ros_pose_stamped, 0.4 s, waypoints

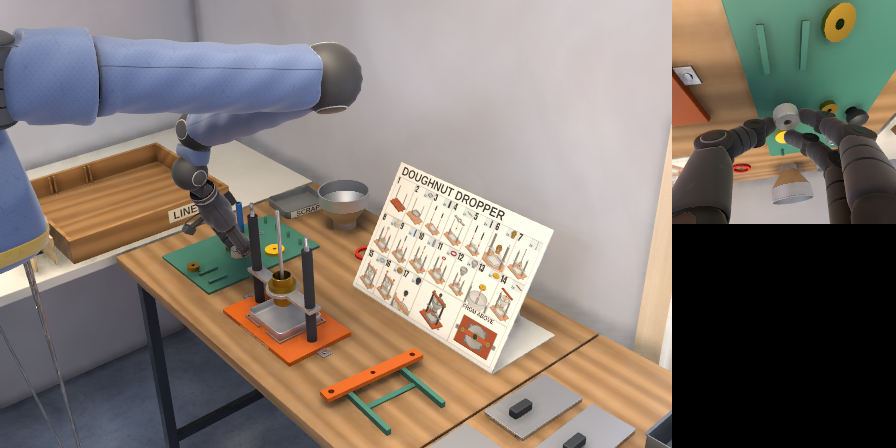R 675 56 65, 45 6 -89, 17 97 15, 17, tips 0 -21 176, 15 27 178, -15 11 174. Base. Camera -269 -1366 1036, 58 66 -48, 74 -67 -3
pose: {position: {x: 0.6748, y: 0.0560, z: 0.0649}, orientation: {x: 0.099, y: 0.968, z: 0.052, w: 0.225}}
gripper: {position: 0.0175}
thumb: {thumb_x: 0.0000, thumb_y: -0.0211, thumb_z: 0.1756}
index: {index_x: 0.0152, index_y: 0.0269, index_z: 0.1783}
middle: {middle_x: -0.0152, middle_y: 0.0109, middle_z: 0.1740}
base: {forward: 0.0000, left: 0.0000, turn_left: 0.000}

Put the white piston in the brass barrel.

pose: {position: {x: 0.6761, y: 0.0278, z: 0.1549}, orientation: {x: 0.181, y: 0.956, z: 0.029, w: 0.231}}
gripper: {position: 0.0031}
thumb: {thumb_x: 0.0000, thumb_y: -0.0076, thumb_z: 0.1708}
index: {index_x: 0.0152, index_y: 0.0075, index_z: 0.1723}
middle: {middle_x: -0.0152, middle_y: 0.0100, middle_z: 0.1733}
base: {forward: 0.0000, left: -0.0001, turn_left: -0.001}
